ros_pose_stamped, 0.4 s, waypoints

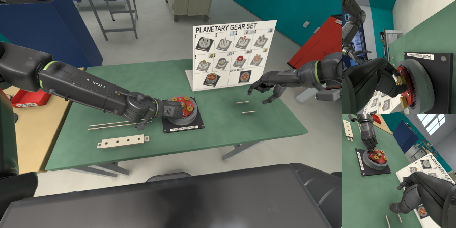R 352 -341 181, 1 0 -100, 82 58 1, 25, tips 12 13 105, 12 66 106, 5 36 62, -9 33 55, -18 33 50. L 398 -64 79, 65 -30 -70, 42 91 1, 10, tips 14 -24 104, 13 -55 105, 6 -38 53, -9 -36 47, -18 -36 43. Base. Head -7 57. Camera 124 -10 482, 54 -6 -84, -12 -99 0
right_pose: {position: {x: 0.3524, y: -0.3410, z: 0.1813}, orientation: {x: 0.460, y: 0.888, z: 0.002, w: 0.003}}
right_gripper: {position: 0.0250}
right_thumb: {thumb_x: 0.0125, thumb_y: 0.0134, thumb_z: 0.1046}
right_index: {index_x: 0.0124, index_y: 0.0658, index_z: 0.1057}
right_middle: {middle_x: 0.0051, middle_y: 0.0362, middle_z: 0.0621}
right_ring: {ring_x: -0.0087, ring_y: 0.0335, ring_z: 0.0553}
right_little: {little_x: -0.0181, little_y: 0.0329, little_z: 0.0502}
left_pose: {position: {x: 0.3979, y: -0.0643, z: 0.0792}, orientation: {x: 0.201, y: 0.901, z: -0.080, w: 0.376}}
left_gripper: {position: 0.0099}
left_thumb: {thumb_x: 0.0142, thumb_y: -0.0238, thumb_z: 0.1039}
left_index: {index_x: 0.0125, index_y: -0.0545, index_z: 0.1054}
left_middle: {middle_x: 0.0056, middle_y: -0.0379, middle_z: 0.0527}
left_ring: {ring_x: -0.0086, ring_y: -0.0356, ring_z: 0.0469}
left_little: {little_x: -0.0183, little_y: -0.0355, little_z: 0.0425}
base: {forward: 0.0000, left: 0.0000, turn_left: 0.000}
head: {pan: -0.117, tilt: 0.993}

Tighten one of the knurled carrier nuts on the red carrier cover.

right_pose: {position: {x: 0.3517, y: -0.3409, z: 0.1816}, orientation: {x: 0.461, y: 0.888, z: 0.002, w: 0.003}}
right_gripper: {position: 0.0251}
right_thumb: {thumb_x: 0.0126, thumb_y: 0.0134, thumb_z: 0.1046}
right_index: {index_x: 0.0124, index_y: 0.0659, index_z: 0.1057}
right_middle: {middle_x: 0.0048, middle_y: 0.0368, middle_z: 0.0617}
right_little: {little_x: -0.0179, little_y: 0.0329, little_z: 0.0503}
left_pose: {position: {x: 0.3988, y: -0.0641, z: 0.0797}, orientation: {x: 0.204, y: 0.900, z: -0.080, w: 0.376}}
left_gripper: {position: 0.0000}
left_thumb: {thumb_x: 0.0138, thumb_y: -0.0527, thumb_z: 0.0919}
left_index: {index_x: 0.0186, index_y: -0.0236, index_z: 0.0896}
left_middle: {middle_x: 0.0056, middle_y: -0.0380, middle_z: 0.0527}
left_ring: {ring_x: -0.0086, ring_y: -0.0366, ring_z: 0.0469}
left_little: {little_x: -0.0180, little_y: -0.0355, little_z: 0.0424}
